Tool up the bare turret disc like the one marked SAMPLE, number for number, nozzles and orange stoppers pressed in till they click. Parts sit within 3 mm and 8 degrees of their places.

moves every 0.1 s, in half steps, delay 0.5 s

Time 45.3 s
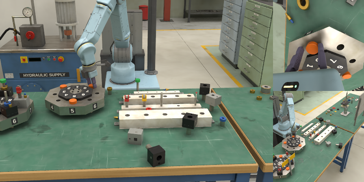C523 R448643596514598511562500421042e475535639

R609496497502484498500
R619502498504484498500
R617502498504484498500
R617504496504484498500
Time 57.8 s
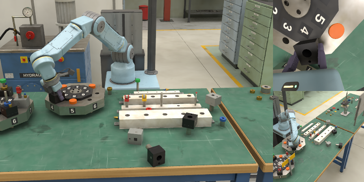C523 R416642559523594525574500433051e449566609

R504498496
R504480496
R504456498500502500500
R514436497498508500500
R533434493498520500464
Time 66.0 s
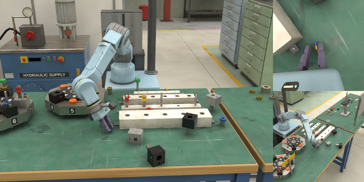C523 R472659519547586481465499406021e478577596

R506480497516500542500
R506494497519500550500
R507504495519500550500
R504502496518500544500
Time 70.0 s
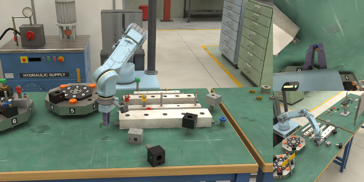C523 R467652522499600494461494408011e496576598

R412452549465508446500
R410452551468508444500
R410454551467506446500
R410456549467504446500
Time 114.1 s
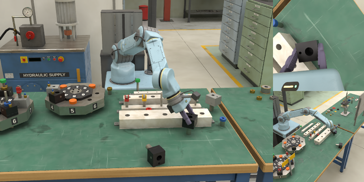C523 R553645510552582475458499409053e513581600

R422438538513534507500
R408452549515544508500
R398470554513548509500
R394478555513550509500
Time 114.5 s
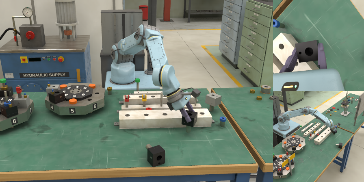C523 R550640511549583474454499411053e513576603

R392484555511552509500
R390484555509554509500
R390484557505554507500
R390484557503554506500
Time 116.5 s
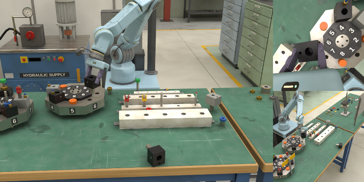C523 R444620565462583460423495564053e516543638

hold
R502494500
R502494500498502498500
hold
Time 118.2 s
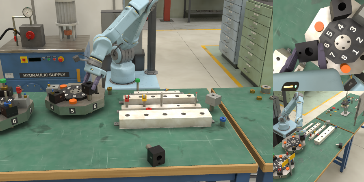C523 R441629566460582459426497567053e512543635

R502506500
R502506500
R502508500
R502508500
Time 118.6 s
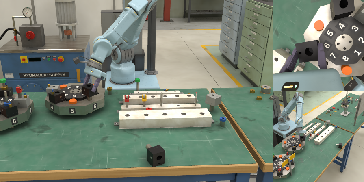C523 R441631566460582459426497567053e511543634

R502506500
R502506500
R502508500
R502508500
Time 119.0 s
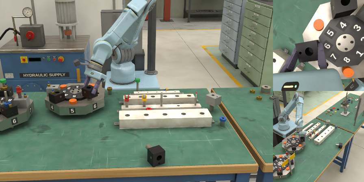C523 R441633566460582459426497567053e510543633

R502506500
R502504500
R502502500
R502502500498498500500
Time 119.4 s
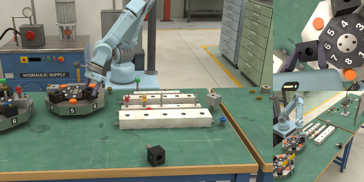C523 R441636566460582459426497567053e508543632

R502504500
R502506500
R502510498
R502496500498500500500
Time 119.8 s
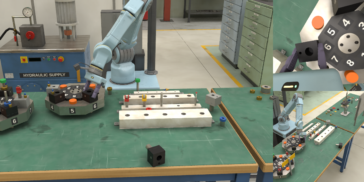C523 R441638566460582459426498567053e506543631

R502496500500500500500
hold
hold
hold
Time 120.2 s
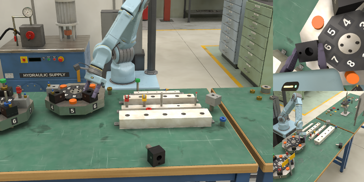C523 R441638566461581457426499567053e502541632

hold
R502500500500500500500
R502504498502500500510
R500506498502500500508
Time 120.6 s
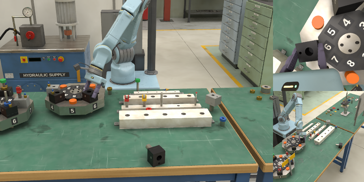C523 R441638566460581458426499567053e503542632

hold
hold
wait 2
R500502502
R498498504
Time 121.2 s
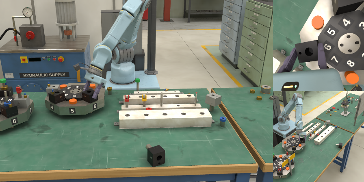C523 R441639566460582458426498567061e504542631

R498482504
R502462502
R521448506504496500500
R545446513512492499460
R578472522520488500500
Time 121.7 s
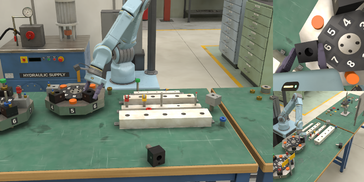C523 R441639566460582458426498567061e504542632

R604504529526484501500e597532532
R615520532528480499500e597538534
R621522535528480499500e586534541
R619520534528480497500
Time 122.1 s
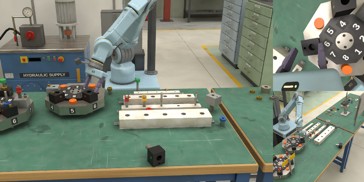C523 R446628568462583460424496564059e516543637

R619520534528478497500e564528545
R617522534527478495500e562534543
R621520535527478493500e546524541
R621518535527478493500e530510539
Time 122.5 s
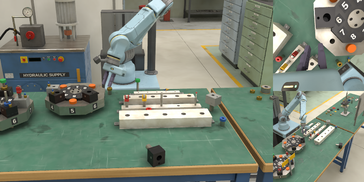C523 R470630574467590472415485551021e536550645

R621520535527476493500e521504534
R621520533527476491500e513502530
R619520532525478491500e510502523
R621520535525478489500e508502517
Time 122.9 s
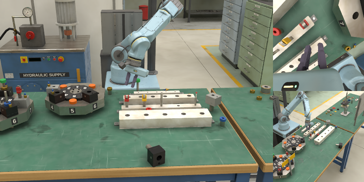C523 R496634582473595485408479533021e548555655

R623518535524476486500
R619516532524476486500
R617516532524476486500
R610516529520478486500
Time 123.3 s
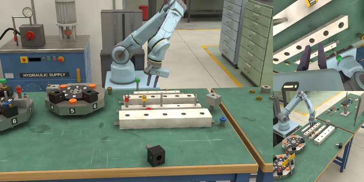C523 R522638589480598500403480513021e552556662

R598516528518482486500
R576514522513486487500
R553512514509490491500
R535508508507494495500
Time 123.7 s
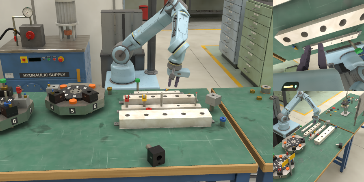C523 R548642597488598515401489492021e554558664

R522506504504496496500
R512504503
R504502502
hold
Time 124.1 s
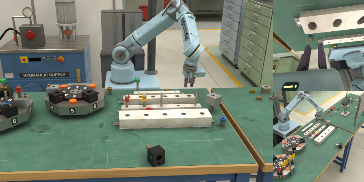C523 R564644601493597523402497481021e555560663

hold
hold
R497522506502500500500
R497542512
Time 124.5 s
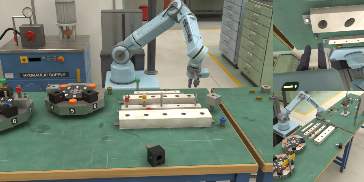C523 R569646602494597525402500478021e556561662

R496550516
R496548516502502500500
R497540512
R499528506
R503514506
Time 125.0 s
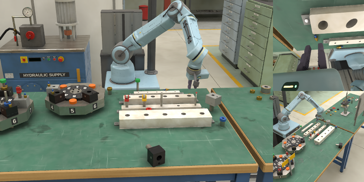C523 R568649603494596526402500478021e557562662

R508508503
hold
hold
R500500500500500500479
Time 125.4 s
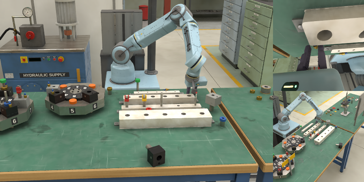C523 R567658606494596527402500479021e560566662

hold
hold
hold
hold
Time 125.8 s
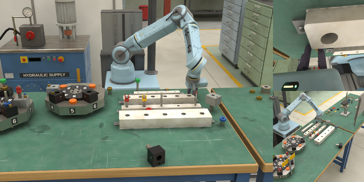C523 R569660607494596527402500479021e561568662

hold
hold
hold
R496482500
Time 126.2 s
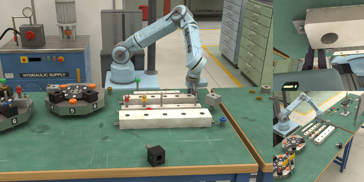C523 R569660607494596527402500479011e561568662

R490462497498498498500
R467452487491496489500
R440452476484492482500
R415458465478490476500
R400468459473488471500
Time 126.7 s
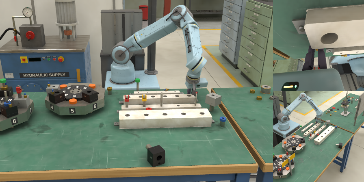C523 R569660607494596527402500479011e561568662

R392472455469488471500
R392474455467486470500
R392476455467486472500
R392474455466488474500
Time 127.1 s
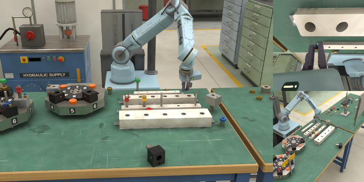C523 R559649603503598518404508474011e554558663

R396472457464488476500
R396472457464488476500
R400474457464488478500
R400474457464490480500
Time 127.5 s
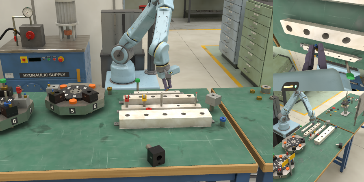C523 R532643591527596494411522460011e529540656

R402472460464492480500e442506456
R404472460464492482500e451514451
R404474458463492484500
R400474457461492484500
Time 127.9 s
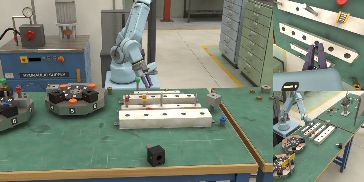C523 R509637582545585473420525446011e507534648

R400472459461494484500
R398470459461496486500
R396470459459496486500
R399474461461498486500
